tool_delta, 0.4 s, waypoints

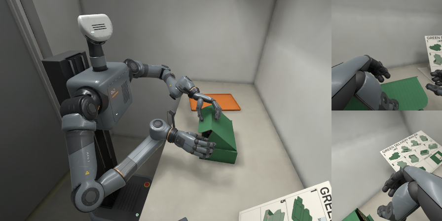R 163 483 516, 93 34 18, 25 -19 -95, 31, tips 16 23 123, 26 71 124, 6 70 124, -15 75 121. L 192 460 665, 6 74 -67, -94 27 22, 51, tips 17 -14 124, 27 -80 125, 6 -82 125, -16 -84 121. Base. Camera 1483, -1 53 85, 100 3 0

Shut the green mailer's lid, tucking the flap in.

R515526551544473469552t501473501i502527501m500527501r497526500 L499499501500500500504t499503500i500497500m500498500r500500500 B500500500
